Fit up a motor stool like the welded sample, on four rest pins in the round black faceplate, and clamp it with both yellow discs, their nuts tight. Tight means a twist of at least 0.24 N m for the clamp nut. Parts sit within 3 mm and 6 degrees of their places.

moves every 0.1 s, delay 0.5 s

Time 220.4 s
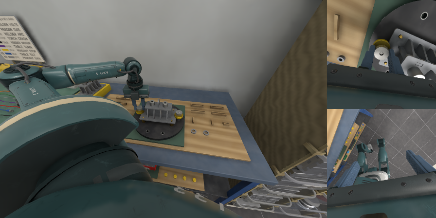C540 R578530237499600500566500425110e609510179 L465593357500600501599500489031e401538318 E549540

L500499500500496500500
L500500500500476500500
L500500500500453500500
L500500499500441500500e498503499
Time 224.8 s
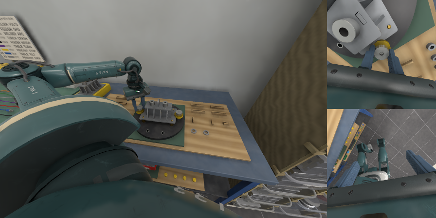C540 R578529237499600500566500425110e609510179 L465593357500600500410500457031e401537318 E549540

L499500500500561499500
L499500500500562499500e499503499
L499500501500562500500
L499500501500562500500
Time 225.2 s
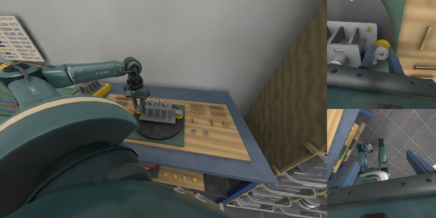C540 R578529237499600500566500425110e609510179 L465593357500600500410500544031e401537318 E549540

L499500501500561500500
L499500501500561500500
L499500501500561500500e501503501
L499500501500561500500
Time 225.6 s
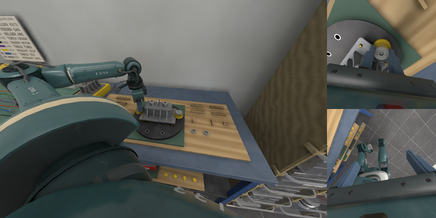C540 R578530237499600500566500425110e609510179 L465594357501600501477499597031e400538318 E549540

L499500502500562500500
L499500502500562500500
L499500502501561500500
L500500502501561499500e500503500
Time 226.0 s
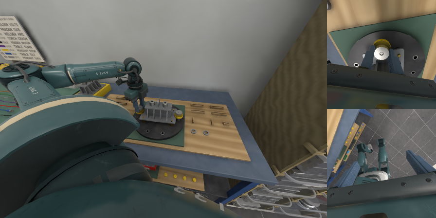C540 R578530237499600500566500425110e609510179 L465594357500600500561499579031e400537318 E549540

L500500502500561500500
L500500502500558500514
L500500502500537499507
L500500500
